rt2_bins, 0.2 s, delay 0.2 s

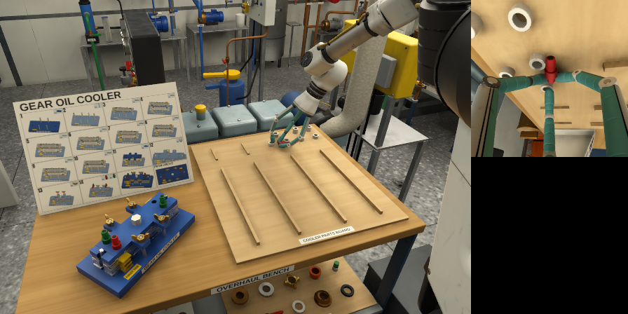R 205 -785 876, 47 5 -88, 23 96 18, 16, tips 0 -9 198, 12 8 198, -17 10 199. Base. Camera 244 213 1483, 9 -82 -56, -99 -12 1

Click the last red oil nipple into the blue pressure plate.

0 128 128 132 128 128 128 253 128 128 128 128 128 128 128 128 128 128 128 128
